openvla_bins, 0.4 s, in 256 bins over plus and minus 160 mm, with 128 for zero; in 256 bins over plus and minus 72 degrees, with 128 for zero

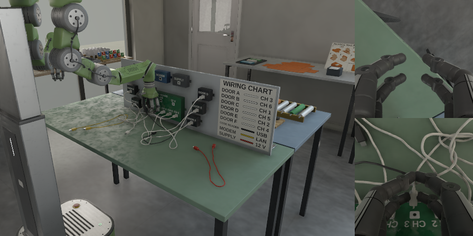R -153 -35 1657, 1 92 39, -76 -24 60, 0, tips 19 -2 146, 18 6 147, -18 11 146, -18 -13 145. L -797 -268 1949, 1 93 37, -6 -37 93, 24, tips 19 20 147, 18 -20 147, -18 -20 147, -18 21 147. Base. Camera 665, 0 -93 -37

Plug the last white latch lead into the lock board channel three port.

131 126 132 128 125 127 0 128 128 128 128 128 128 128 128 128 128 128 128 128 128 128 128 128 128 49 128 128 128 128 128 128 128 128 128 128 128 128 128 128 128
